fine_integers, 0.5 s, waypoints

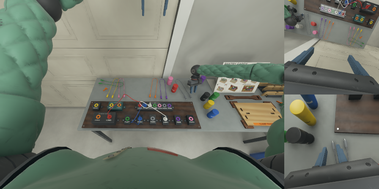R 698 -487 75, -43 -11 -89, -26 96 1, 29. L 841 -70 634, 0 0 -100, 0 100 0, 110. Base. Head 0 54. Camera 142 -5 816, 58 0 -82, 0 -100 0
69800,-48715,7542,3581,-26560,729,2939,84147,-6984,63372,2,-31396,-42,11000,0,0,0,20,9437

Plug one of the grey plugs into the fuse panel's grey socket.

69175,-48590,1482,1667,-26471,360,2939,84079,-7001,63411,-1,-31401,-42,11000,-5,-3,2,6,9422
